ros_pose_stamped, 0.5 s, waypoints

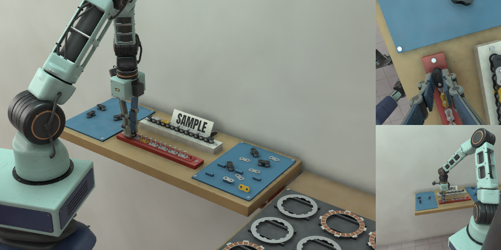R 474 -64 921, 0 0 -100, 93 -38 0, 17. Base. Camera -1154 -693 1846, 85 23 -47, 26 -97 0
pose: {position: {x: 0.4741, y: -0.0640, z: 0.9212}, orientation: {x: 0.830, y: 0.557, z: 0.001, w: 0.001}}
gripper: {position: 0.0167}
base: {forward: 0.0000, left: 0.0000, turn_left: 0.000}

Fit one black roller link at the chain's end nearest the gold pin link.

pose: {position: {x: 0.4741, y: -0.0640, z: 0.9212}, orientation: {x: 0.831, y: 0.557, z: 0.002, w: 0.002}}
gripper: {position: 0.0317}
base: {forward: 0.0000, left: 0.0001, turn_left: 0.000}
